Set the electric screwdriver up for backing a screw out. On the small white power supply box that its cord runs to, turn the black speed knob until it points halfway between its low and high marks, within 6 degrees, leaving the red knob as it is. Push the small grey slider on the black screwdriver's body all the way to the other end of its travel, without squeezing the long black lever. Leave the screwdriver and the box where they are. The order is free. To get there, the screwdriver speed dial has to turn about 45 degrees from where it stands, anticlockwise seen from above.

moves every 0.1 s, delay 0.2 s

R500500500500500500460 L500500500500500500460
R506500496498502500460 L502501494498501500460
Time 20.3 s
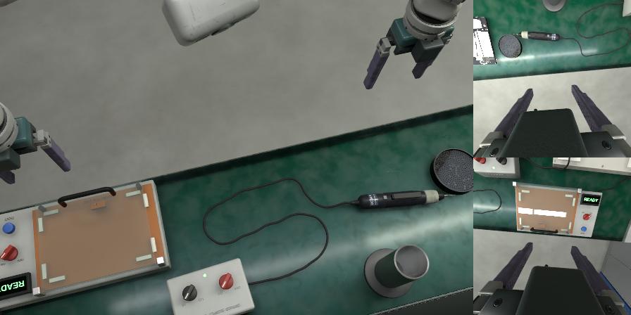C566 R416673320500600500403500476080e379617361 L567667363500600500403500476080e585615414

R514500490494504501460 L504503483495502499460
R524500482490507501500 L508505470491504498500
R532499476486510501500 L510506459488505498460
R537498472484512502460 L512507453486506498460
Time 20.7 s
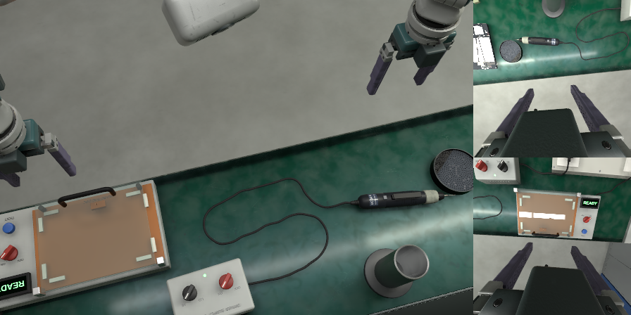C566 R420673318499600495402498479076e380618360 L568668358501600496403500478072e585615413

R539498471484512502463 L512508451485506498460
R538498471484512502500 L512508455485506497460
R538497472483512501500 L510508460486505497460
R539496472483512501500 L508507468489504498500
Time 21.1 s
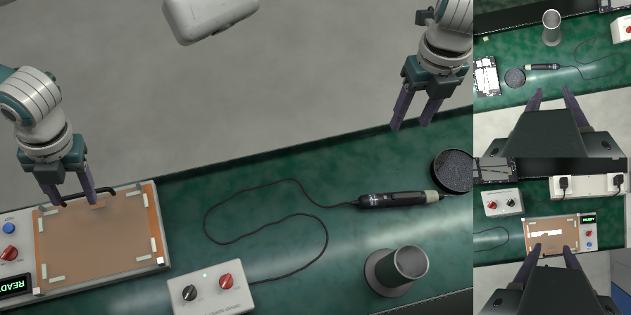C566 R435673307494596474400493497040e389620350 L573671339502597477401499486036e584618408

R538496472484512502500 L506505476492503499500
R537496472484512502500 L505503485494502499500
R538495472483512502500
R538494473483512502500e549497488
